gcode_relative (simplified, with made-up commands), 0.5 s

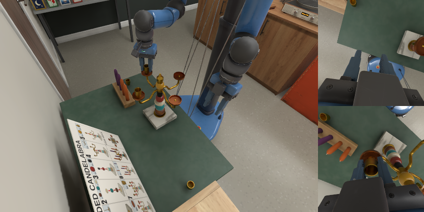R 490 37 1005, 0 0 -100, -72 70 0, 29. L 403 402 1032, 26 4 -97, 17 -98 0, 43. Base. Camera 783 640 1519, -33 -55 -77, -86 51 0

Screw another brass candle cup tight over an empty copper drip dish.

T1 G91 G1 X0.0 Y-0.1 Z0.6 A0.0 B0.0 C49.5 S44.3
